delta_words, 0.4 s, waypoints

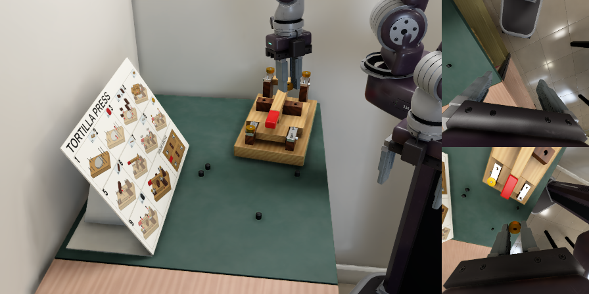R 159 503 1014, 7 99 -12, 91 -1 41, 24. L 343 545 676, 0 100 0, 73 0 -68, 94. Base. Camera 1602, 0 56 83, 100 1 0

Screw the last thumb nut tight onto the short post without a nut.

R right 22 down 10 away 22 tipnear 1 ccw 10 close 24 L right 0 tipaway 0 B500500500
